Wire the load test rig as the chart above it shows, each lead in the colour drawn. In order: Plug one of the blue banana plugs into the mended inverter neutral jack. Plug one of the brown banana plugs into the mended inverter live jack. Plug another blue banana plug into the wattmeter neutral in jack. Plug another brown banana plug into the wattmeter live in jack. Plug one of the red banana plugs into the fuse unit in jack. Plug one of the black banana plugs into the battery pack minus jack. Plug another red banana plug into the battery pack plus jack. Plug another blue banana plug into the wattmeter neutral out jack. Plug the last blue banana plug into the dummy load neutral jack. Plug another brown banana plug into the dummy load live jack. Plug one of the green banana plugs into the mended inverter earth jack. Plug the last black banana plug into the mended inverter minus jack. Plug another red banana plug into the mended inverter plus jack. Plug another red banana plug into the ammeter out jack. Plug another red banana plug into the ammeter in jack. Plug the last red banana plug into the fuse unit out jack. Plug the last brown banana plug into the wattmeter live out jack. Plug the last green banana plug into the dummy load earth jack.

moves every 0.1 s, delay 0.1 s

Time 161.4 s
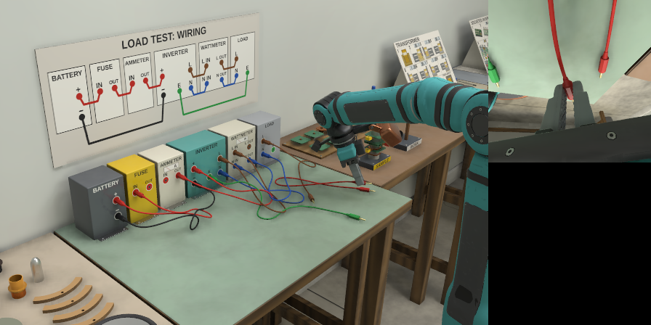C525 R583673590541591494513500599011

R466460462500452504500
R461468463499451505500
R456474464499451505500
R450478466498450505500
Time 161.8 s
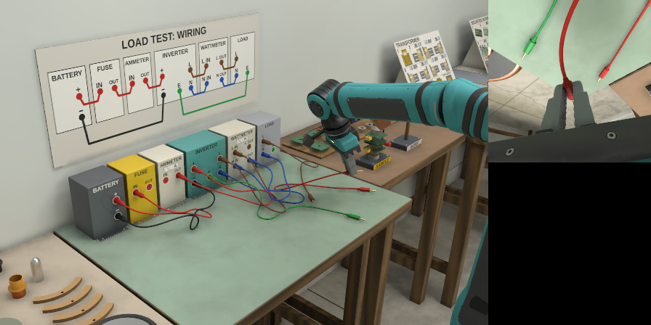C525 R573661579535593513463501593011

R444482467498450504500
R439485469498450503500
R434489471499450502500
R429492472500450501500
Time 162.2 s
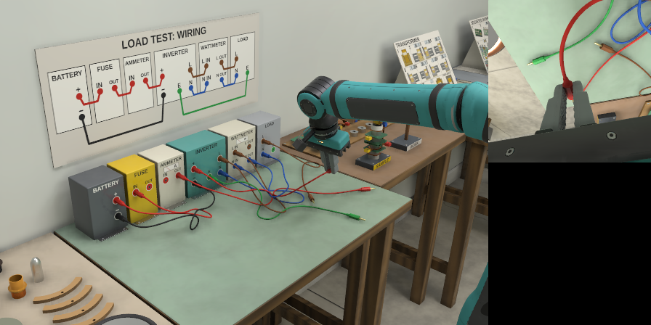C525 R556655569522594526422501562011

R424496473501450501500
R419498474502450501500
R414501477503450501500
R409502480504451501500
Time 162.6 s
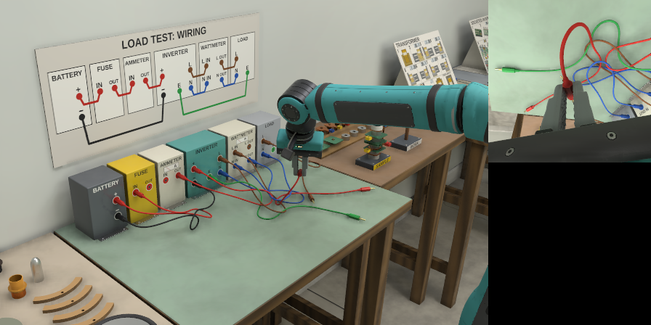C525 R533654561506594535401501514011

R406504485504453502500
R404506491503456502500
R403508499502461502500
R404510506502466502500
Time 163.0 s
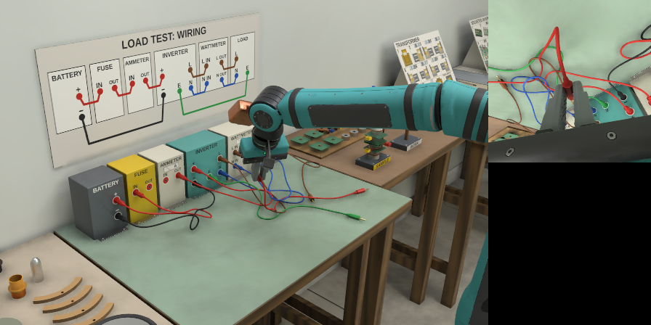C525 R505655557487592537406501465011

R405512514501471502500
R407514519500475502500
R411518526500479502500
R416521530500482502500
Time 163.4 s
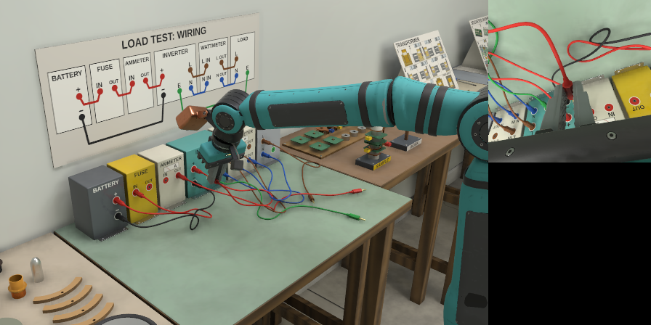C525 R477659560476592532422501438011

R430524531500487501500
R447523529
R468518521
R484510513500499501500
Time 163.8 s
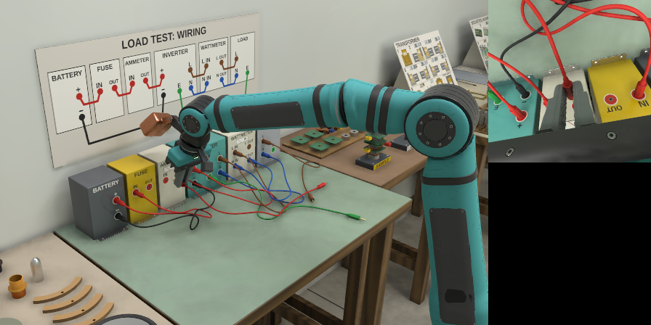C525 R456666569471592528431501428011

hold
hold
hold
hold
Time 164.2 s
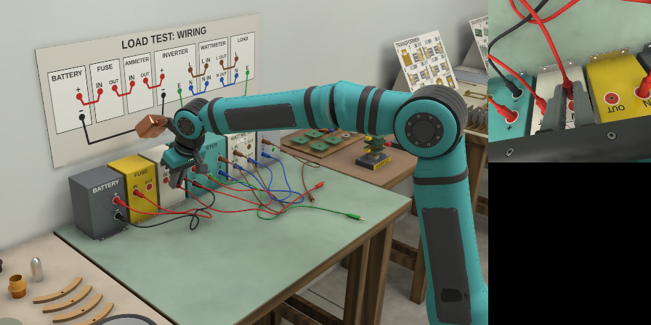C525 R453667571471591528431500427011

hold
R499499501
R498498503
R496498504
R495499505
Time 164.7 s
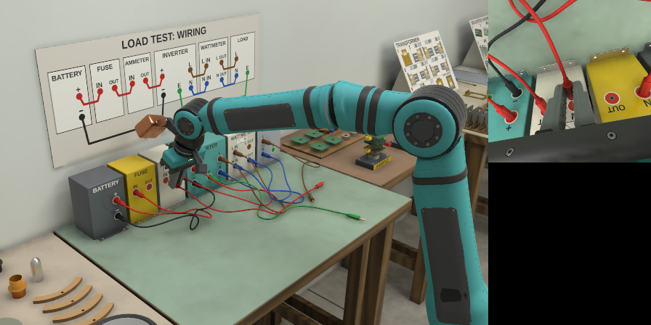C525 R453668571471591528431500427011

R495499505
R495499505
R495498505
R494499506
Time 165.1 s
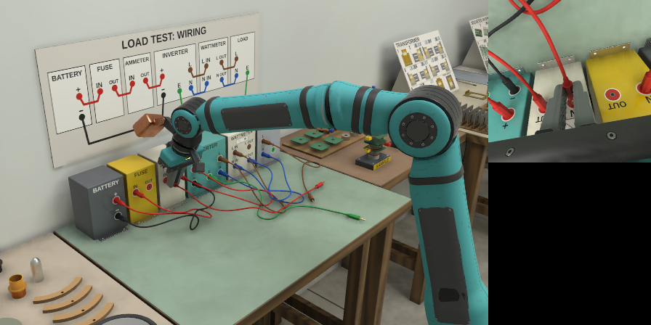C525 R451667573471592528431500427011

R494499506
R494499506
R494499505
R494499506
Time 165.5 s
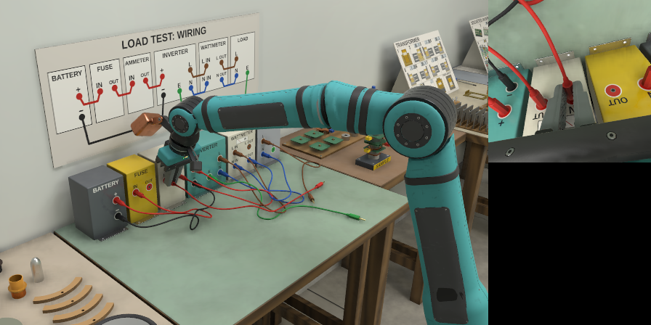C525 R450667575471592528431500427011

R493499507
R493499507
R492499508
R490499509
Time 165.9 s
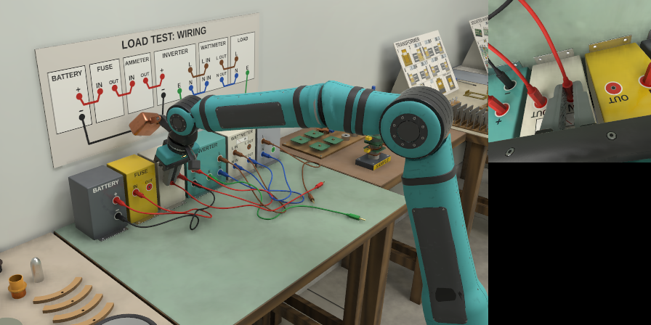C525 R449667575472592527431500427011

R500499500501500501500
hold
hold
hold
